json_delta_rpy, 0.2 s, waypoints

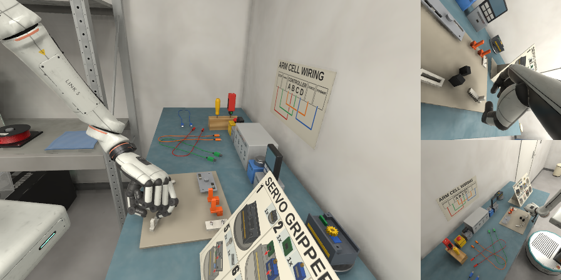R 389 224 55, 7 -46 -88, 99 -9 12, 14, tips 25 42 155, 24 92 157, 9 62 105, -14 57 94, -31 55 84. Base. Camera 581 -190 518, -7 90 -44, 100 9 4

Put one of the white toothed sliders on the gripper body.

{"arm": {"position": {"x": 0.3, "y": 0.0, "z": -3.8}, "thumb": {"thumb_x": 0.1, "thumb_y": -0.3, "thumb_z": 0.0}, "index": {"index_x": -0.2, "index_y": -0.3, "index_z": -0.1}, "middle": {"middle_x": -0.9, "middle_y": -0.1, "middle_z": -0.3}, "ring": {"ring_x": 0.0, "ring_y": 0.1, "ring_z": -0.7}, "little": {"little_x": 0.3, "little_y": 0.0, "little_z": 0.1}}, "base": {"forward": -0.1, "left": 0.1, "turn_left": 0.0}}
